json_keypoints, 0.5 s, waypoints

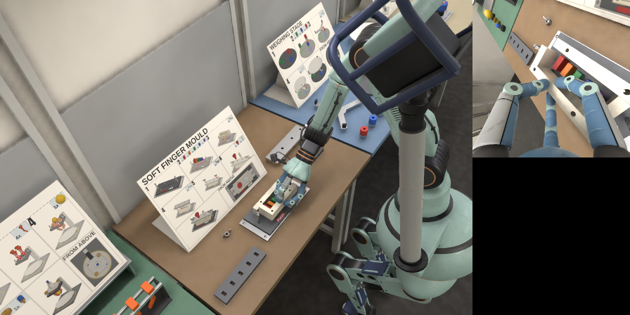R 297 241 79, 8 73 -68, 8 -68 -73, 13, tips 0 -12 144, 14 8 146, -15 8 146. Base. Camera -185 866 1146, 50 -47 -73, -77 -63 -12
{"arm": {"points": [287.4, 153.1, 159.6, 296.0, 252.4, 90.7, 298.6, 229.7, 66.4], "thumb": [0.0, -11.7, 144.3], "index": [13.6, 7.5, 145.8], "middle": [-14.7, 8.1, 145.6]}, "base": [0.0, 0.0, 0.000]}

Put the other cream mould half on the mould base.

{"arm": {"points": [297.8, 154.9, 151.1, 304.0, 248.7, 75.9, 304.8, 234.8, 61.3], "thumb": [0.0, -12.1, 144.5], "index": [-5.5, 4.4, 136.7], "middle": [4.3, 4.1, 135.6]}, "base": [0.1, -0.1, 0.000]}
